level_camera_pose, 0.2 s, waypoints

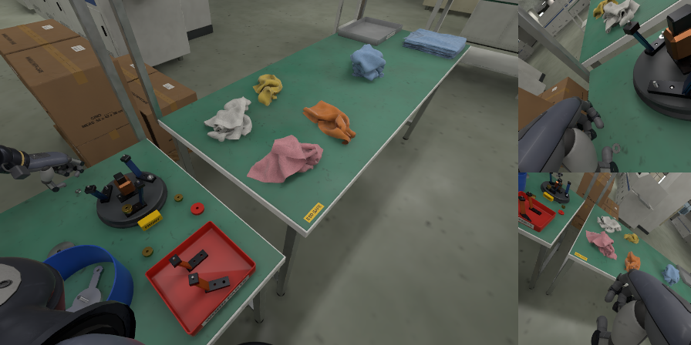R 438 308 151, 1 100 0, -56 0 83, 12, tips 17 28 107, 17 66 107, 6 44 74, -10 40 66, -22 39 59. L -578 568 473, 0 100 0, -43 0 -90, 18, tips 16 -23 106, 17 -68 107, 6 -44 74, -10 -40 66, -21 -39 59. Base. Head 20 48. Camera 1439, 0 74 67, 100 0 0
R610577288501600500444500583012t500500500i500500500m500500500r500500500l500500500 L355642368500600500457500410018t500500500i500500500m500500500r500500500l500500500 B500500500 E500500

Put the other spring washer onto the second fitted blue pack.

R610577288501600500444500583013t500499500r500500499 L355645369500600500457500410013t501496499i500503499m500500499r500500499l500500499
